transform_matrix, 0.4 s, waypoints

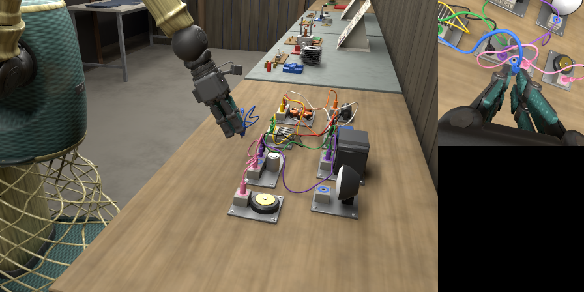R 708 -248 115, 48 -12 -87, -14 -99 6, 12. Base. Camera 755 -1140 501, -8 89 -44, 100 10 0
matrix: 0.866 -0.144 0.479 0.708 -0.097 -0.988 -0.121 -0.248 0.491 0.058 -0.869 0.115; gripper: 0.012
base: 0.000 0.000 0.000

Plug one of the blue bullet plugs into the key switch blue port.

matrix: 0.805 -0.225 0.548 0.749 -0.189 -0.974 -0.122 -0.260 0.562 -0.005 -0.827 0.101; gripper: 0.000
